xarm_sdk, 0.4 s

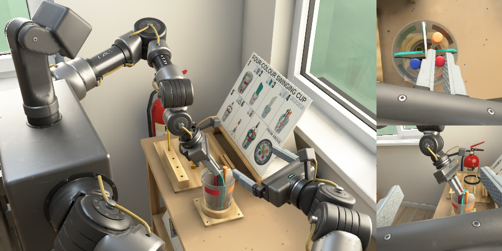R 474 -138 367, -14 99 -7, 98 15 14, 110. L 505 112 168, 48 -22 -85, -41 -91 0, 12. Base. Camera 0 -780 947, 36 77 -52, 90 -43 -2
right.set_servo_cartesian([473.9, -138.1, 367.0, 117.3, -81.2, 161.1])
right.set_gripper_position(850)
left.set_servo_cartesian([504.5, 111.5, 168.1, 179.9, -31.6, -24.1])
left.set_gripper_position(96)
base.move(0.0, 0.0, 0.0)

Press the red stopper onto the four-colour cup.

right.set_servo_cartesian([473.9, -137.5, 367.1, 117.4, -81.2, 161.0])
left.set_servo_cartesian([504.6, 112.0, 152.5, 179.8, -31.7, -24.1])
left.set_gripper_position(4)
